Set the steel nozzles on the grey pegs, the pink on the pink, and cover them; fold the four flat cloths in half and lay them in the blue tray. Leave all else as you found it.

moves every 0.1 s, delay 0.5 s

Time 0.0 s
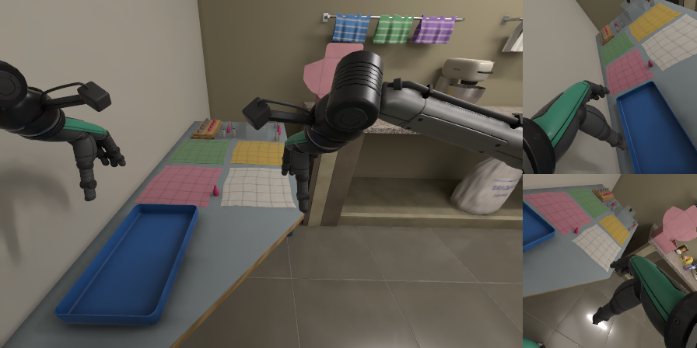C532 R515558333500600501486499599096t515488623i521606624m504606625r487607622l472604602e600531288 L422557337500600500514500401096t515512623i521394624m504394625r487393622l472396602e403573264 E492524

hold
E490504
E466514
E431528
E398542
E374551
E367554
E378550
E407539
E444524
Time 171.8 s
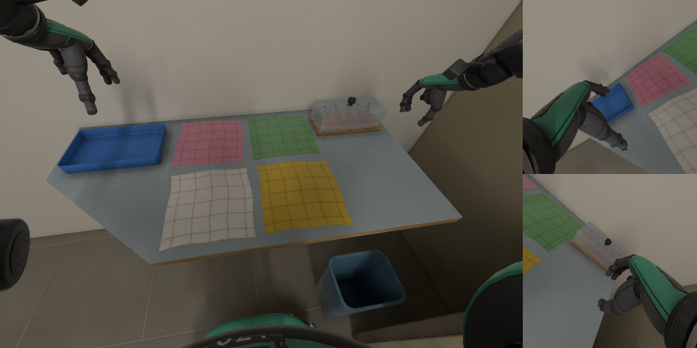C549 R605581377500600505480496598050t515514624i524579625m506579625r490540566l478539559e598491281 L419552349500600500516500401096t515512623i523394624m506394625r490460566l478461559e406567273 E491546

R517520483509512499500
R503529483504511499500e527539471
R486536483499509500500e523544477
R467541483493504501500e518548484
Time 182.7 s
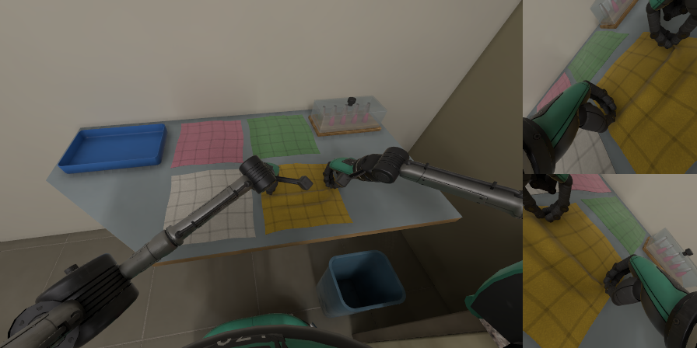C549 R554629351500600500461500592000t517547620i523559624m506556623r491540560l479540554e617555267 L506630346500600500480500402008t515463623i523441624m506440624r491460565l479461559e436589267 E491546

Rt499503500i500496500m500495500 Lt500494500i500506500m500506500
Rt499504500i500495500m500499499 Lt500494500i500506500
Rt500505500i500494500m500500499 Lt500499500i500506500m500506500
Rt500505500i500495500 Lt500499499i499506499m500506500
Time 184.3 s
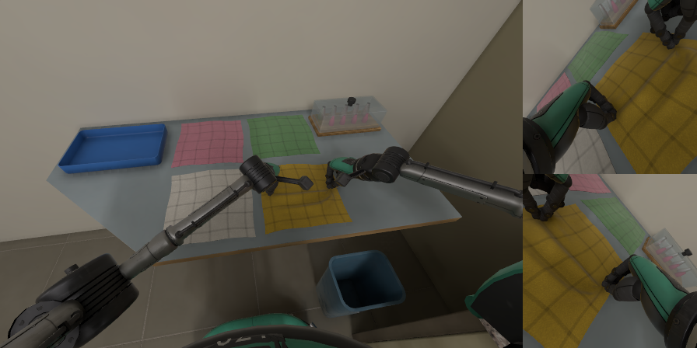C549 R554629351500600501461499592000t515549623i523552626m506552624r491540561l479539556e617555267 L506630346500600500480500402000t514458624i518450625m506453624r491460561l479460555e436589267 E491546

Rl500501498 Lr500499498l500499498
Rr500501499 Lr500499499
Rl500501499 L499501501r499499499l500499499
R501500500r500501499 L499498501500500501500r499499499
R501496500r500501499 L500494501r500499499
R501492500r500502499 L501490501r500499499e498496505
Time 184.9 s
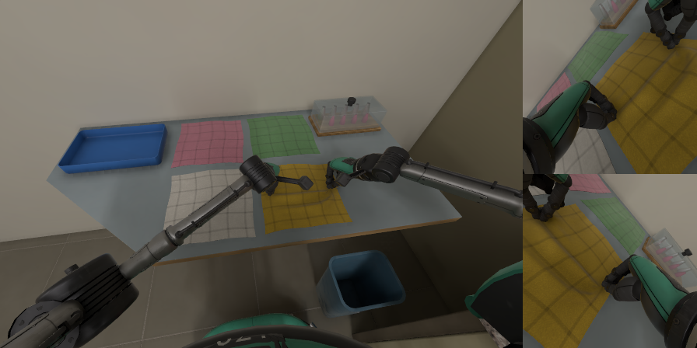C549 R554629351500600501461499592000t515549623i523552626m506552624r490541557l478541552e617555267 L506630346500600500480500402000t514458624i520451625m506452624r490459557l478459552e436589267 E491546

R500490500 L501488500
R500490500 L499488500
R500490500 L499488500
R500490500 L500489501t503478490i501511495m499507496r500500501
R500491500 L500490500l501500501
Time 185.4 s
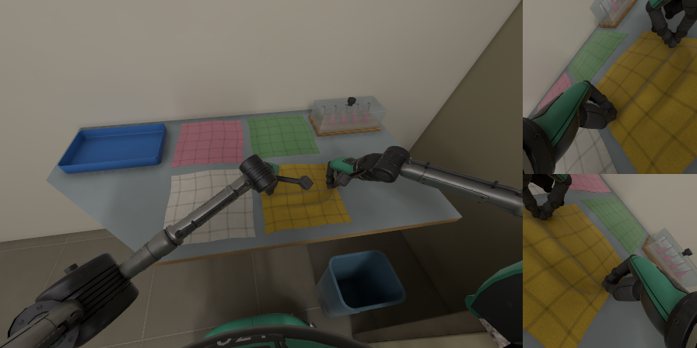C549 R555628351500600500461500592000t515549622i523552626m506552624r490542556l478542551e617555267 L506629346499600500480500402000t514457624i520450625m506452624r490458556l478458551e436589267 E491546

R500494500i497485493 Lt503477490
L500497500t502483493i497507497m499506497r500499498l500499499
Rt503518491i496488495m499492496r499501499l500501499 Lt501491497i498503499m499502499
Rt501508495i496495498m499496498r499501498l500501498 Lt500499499i499500500m500498501l499500498
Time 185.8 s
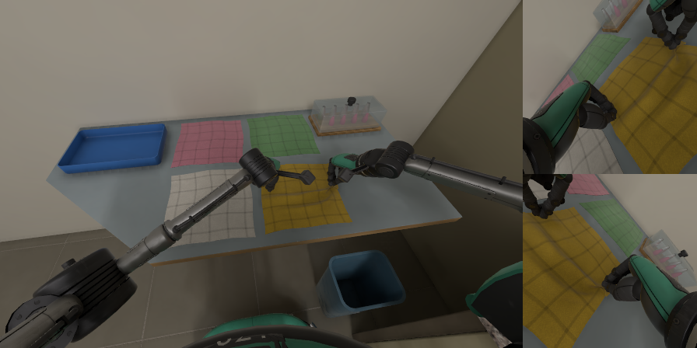C549 R555625351500600500461500592000t515549622i523552626m506552624r490543556l478542551e618553267 L506624346500600500480500402000t514457624i520450625m506452624r490457556l478458551e435588268 E491546

Rt500499499i498499500m499501500 Lr500500501l501501501
Rt500495500i499500500m500502501r500499500l501500500 Lr500501503l501502503
Ri500500501m500502501r500499503l501499502 Lt500499499i500499500
Rr500498504l501498503 Lt500511502i502489503m500493502r500501504
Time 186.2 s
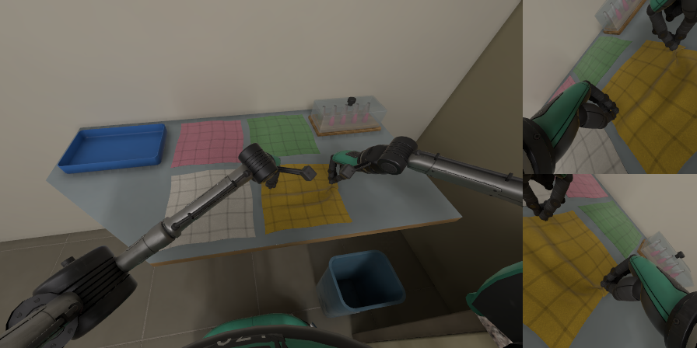C549 R555622351500600500461500592000t516551622i526547624m506552624r490543556l478542551e619552266 L506622346500600500480500402000t515456624i524450625m506452624r490457556l478457551e435587269 E491546

Rr500499504l501498503 Lt500529504i502467504m500472505r500505525l503506512
Rl501499503 Lt500541502i501455500m499460504r497481556l501499539
Rr500500502 Lt500540498i497461496m498455498r497441558l496468553
Rt501499500 Lt500528495m498471496r497437535l489434535
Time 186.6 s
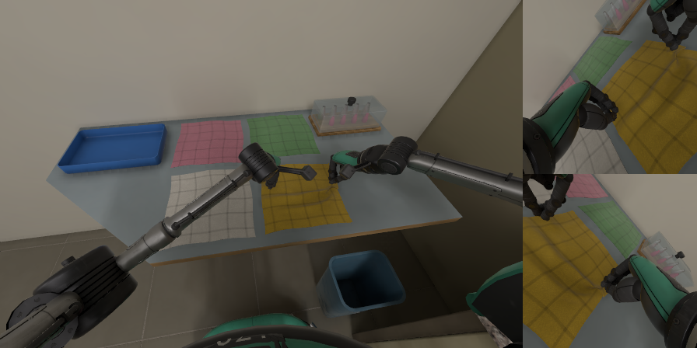C549 R555622351500600500461500592000t515548621i525550625m505554624r490543555l478543550e619552266 L506622346499600500480500402000t515458624i524449626m506450625r490458557l478459552e435587269 E491546

Ri501501500 Li496490497r500459507l493444511
Lm500495498r501483498l499471496
Rt501499500i501502501 Li498498499r500492498l501491496
Rt501499500i501504501 Lt500501500r500495499l500494497
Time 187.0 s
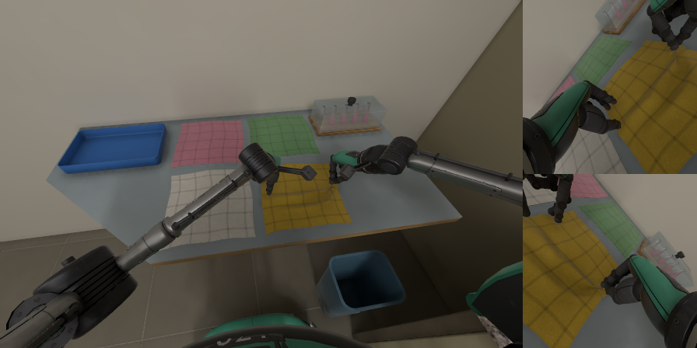C549 R555622351500600500461500592000t514546621i525549625m505555625r490542559l479540554e619552266 L506622346500600500480500402063t515491627i526411629m505416630r489454603l482464581e436587269 E491546

Rt501490503i504518504m500507502r500498504l501499501 Ll500495497
Rt498467505i504538504m500525504r500497526l503494511
Rt500450502i502549500m499538503r497524555l501504538 Ll500498499
Rt501456498i498537497m498536499r496553555l495535551
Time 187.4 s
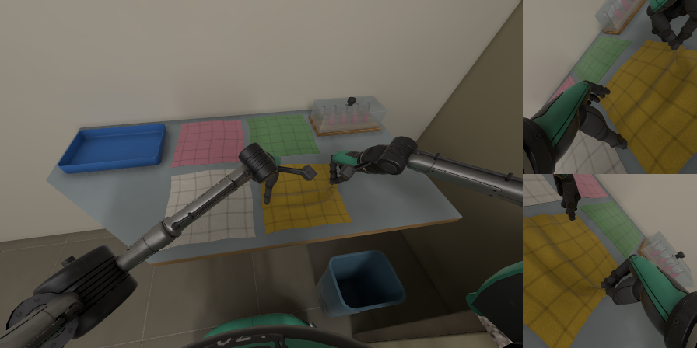C549 R555622351500600500461500592000t513546621i525547625m505555625r490542560l479540554e619552266 L506622346500600500480500402096t515512623i521395624m504394626r488396622l472401605e436587269 E491546

Ri496519497r498561531l493567533
Ri496514496m499512498l494555510
Rt501494499i496510497m500508498r501515499l495530494
Rt501497500r500509498l499510495
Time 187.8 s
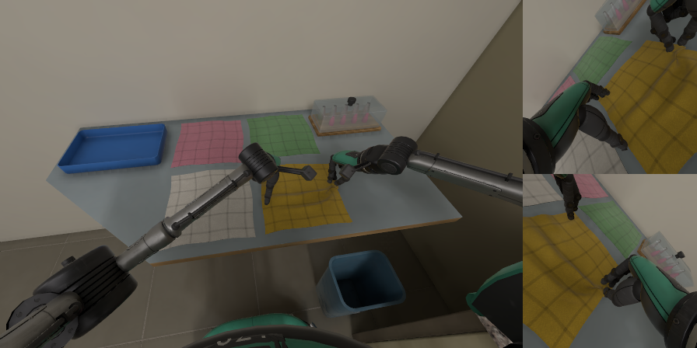C549 R555622351500600500461500592033t513525626i528573630m505572629r490537578l480535563e619552266 L506622346499600500480500402096t515512623i521397625m504394625r487393622l472397603e436587269 E491546

Rr500507499
Ri499499500
Rt500505502i499495502m500496500r500495500l499497502 L500501499t500496501i500503500m500505500r500505500l500503502
R498502498i500494501m500495500r500495500 L502504498t500495501i500503500
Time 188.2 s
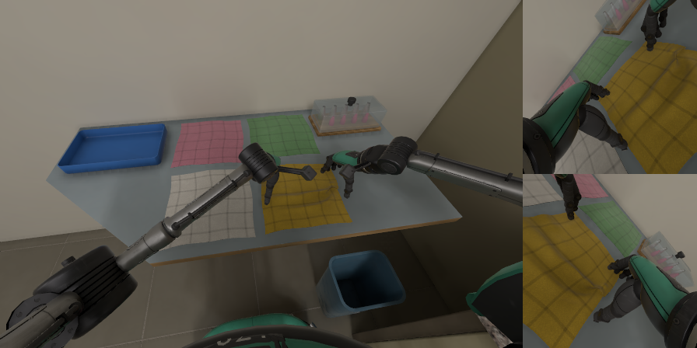C549 R555622351500600500461500592096t514490623i524603625m503603627r487599623l473598606e619552266 L506622346499600500480500402096t515512623i521397625m504394625r487393622l472396602e436587269 E491546

R497505496i500492501m500495500r500495500 L503507497501500500500t500495501i500502500m500505500r500505500l500503502
R497507495t500506500m500495500r500495500 L504508496t500494500m500505500r500505500l500504502
R498506496501500500500m500495500r500496500 L503508496501500499500m500505500
R498506496t500507501i500498500m500499500 L503508496i501496498
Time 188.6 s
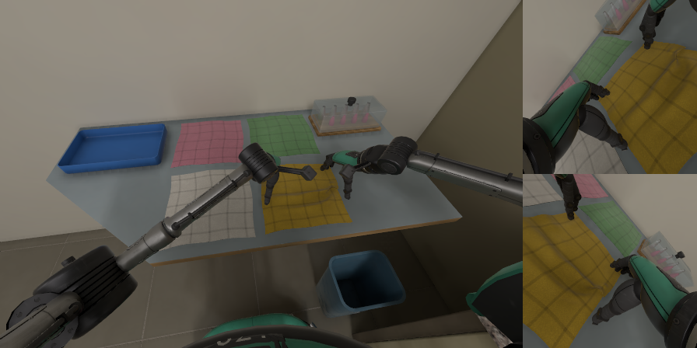C549 R555622351500600500461500592096t515487623i521605624m504606625r487607622l473601604e619552266 L506622346499600500480500402096t515512623i521398625m504394625r487393622l472396602e435587269 E491546

R498506496501500501500t500501500i500501500m500498500 L503508497t500494501r500501500
R498506497i500501500m500499500 L502506499t499500500
R499505499 L501506500501500500500i500497498
R500505500 L500506500t500503500i500497498
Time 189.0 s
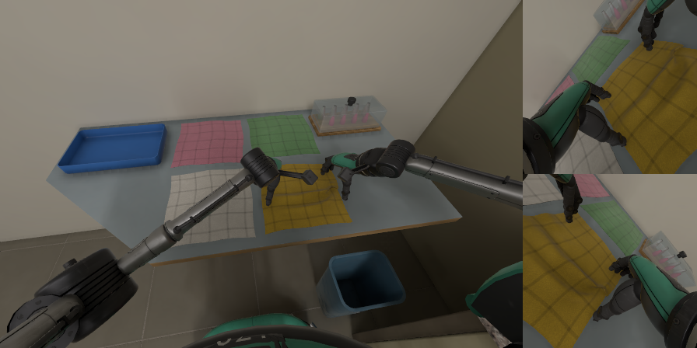C549 R554624350500600500461500592088t515495624i521597626m504599625r487599622l472597606e618552266 L507625345499600501480501402086t515504624i520405627m504401625r488401622l472401605e436588268 E491546

R500505500 L500506499i500497498
R500506500 L500506499i500496498
R500505500 L500505500i500496498
Li500494498l500498499
